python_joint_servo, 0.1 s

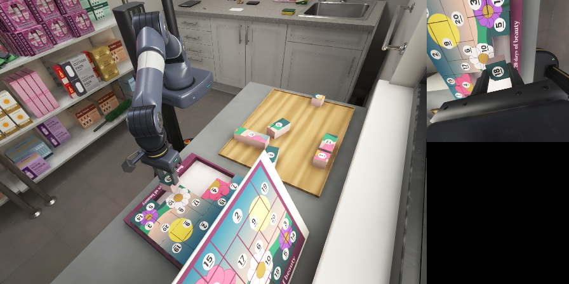R joints 53 64 39 0 77 30, 447 -506 107, 0 0 -100, -99 -13 0, 42. Torso joints 556. Base. Camera 845 -746 653, -46 56 -69, 83 56 -10
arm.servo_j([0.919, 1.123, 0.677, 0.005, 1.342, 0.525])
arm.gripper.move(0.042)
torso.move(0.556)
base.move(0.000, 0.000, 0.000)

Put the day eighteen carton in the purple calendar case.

arm.servo_j([0.967, 1.188, 0.559, -0.004, 1.393, 0.620])
arm.gripper.move(0.032)
